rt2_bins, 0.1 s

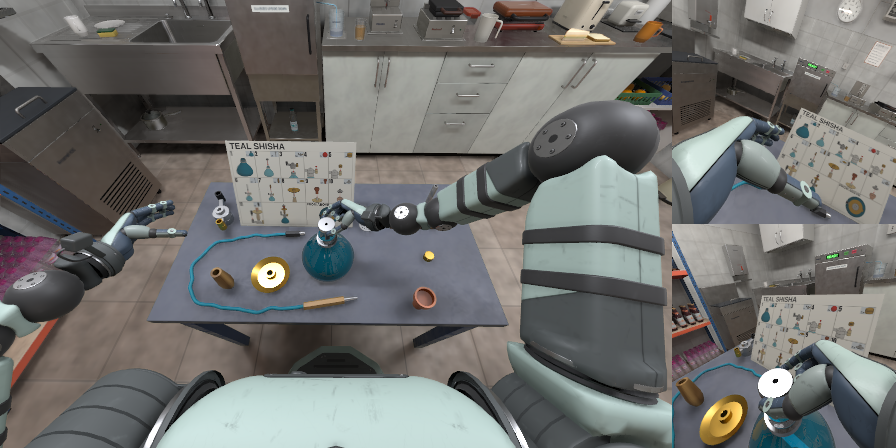R 461 25 928, -24 80 -56, 96 28 -1, 27, tips 12 11 104, 12 63 105, 5 38 53, -9 36 47. L 401 339 1030, 57 -73 -38, -78 -63 5, 81, tips 13 10 103, 18 -89 104, 3 -89 105, -11 -90 102. Base. Head 0 55. Camera 125 2 1406, 57 0 -82, 0 -100 0

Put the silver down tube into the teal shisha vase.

0 128 128 120 128 128 128 217 128 128 128 128 128 128 128 128 128 128 128 128 128 128 128 128 128 128 0 128 128 128 128 128 128 128 128 128 128 128 128 128 128 128 128 128
